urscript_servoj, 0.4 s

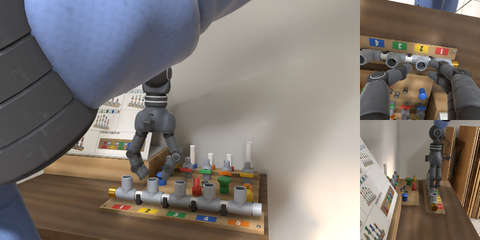R joints 124 25 -115 130 -61 18 84, 554 -36 928, -2 4 -100, -31 95 4, 38, tips 0 -31 177, 15 30 178, -15 30 178. Torso joints 568. Camera -35 -471 1168, 85 51 -14, 51 -86 -1
servoj([2.1698, 0.4418, -2.0130, 2.2644, -1.0600, 0.3142, 1.4686])
rq_move(191)
set_thumb([0.000, -0.031, 0.177])
set_index([0.015, 0.030, 0.178])
set_middle([-0.015, 0.030, 0.178])
set_torso([0.568])

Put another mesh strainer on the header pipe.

servoj([2.1827, 0.4292, -2.0430, 2.1460, -1.0751, 0.3608, 1.3732])
rq_move(190)
